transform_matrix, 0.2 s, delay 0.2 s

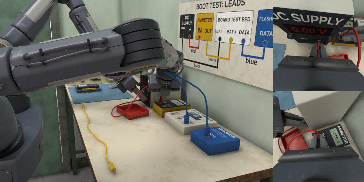R 611 94 62, 16 62 -77, 97 -25 0, 10. L 570 184 42, 67 0 -74, 0 -100 0, 10. Base. Camera 215 -754 341, 32 91 -26, 94 -33 0
right matrix: 0.193 0.967 0.164 0.611 0.741 -0.253 0.622 0.094 0.643 0.002 -0.766 0.062; gripper: 0.010
left matrix: 0.743 0.003 0.669 0.570 -0.001 -1.000 0.005 0.184 0.669 -0.004 -0.743 0.042; gripper: 0.010
base: 0.000 0.000 0.000

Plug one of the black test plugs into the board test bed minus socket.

right matrix: 0.193 0.967 0.167 0.612 0.742 -0.255 0.620 0.093 0.642 0.004 -0.767 0.062; gripper: 0.021
left matrix: 0.743 0.001 0.669 0.569 -0.001 -1.000 0.003 0.184 0.669 -0.003 -0.743 0.042; gripper: 0.021
